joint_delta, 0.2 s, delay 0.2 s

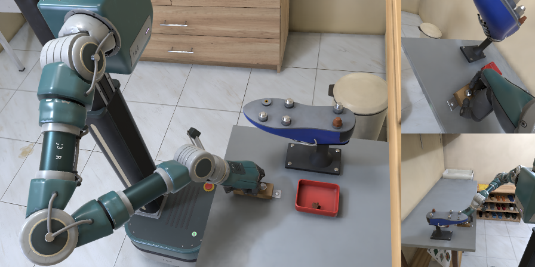R joints 16 69 -53 128 -151 45 -145, 382 -167 16, 1 0 -100, 86 51 0, 16, tips 17 25 107, 17 69 108, 6 44 74, -10 40 66, -22 39 59. Torso joints 723. Base. Camera 545 -635 896, -29 55 -78, 95 28 -16

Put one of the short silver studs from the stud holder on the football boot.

R502499500502501504500491t501505500i501492500m500500500r500500500l500500500 B500500500
